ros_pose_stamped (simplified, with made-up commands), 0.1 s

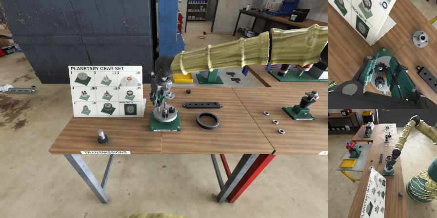R 727 177 1006, 28 25 -93, 68 -74 0, 32. Base. Camera 134 17 1449, 75 16 -64, 20 -98 0
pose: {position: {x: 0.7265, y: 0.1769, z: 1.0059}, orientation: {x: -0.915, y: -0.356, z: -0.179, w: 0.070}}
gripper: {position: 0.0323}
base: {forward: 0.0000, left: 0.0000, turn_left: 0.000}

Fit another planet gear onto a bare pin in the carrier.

pose: {position: {x: 0.7263, y: 0.1761, z: 1.0033}, orientation: {x: -0.915, y: -0.355, z: -0.179, w: 0.070}}
gripper: {position: 0.0225}
base: {forward: -0.0001, left: 0.0000, turn_left: 0.000}
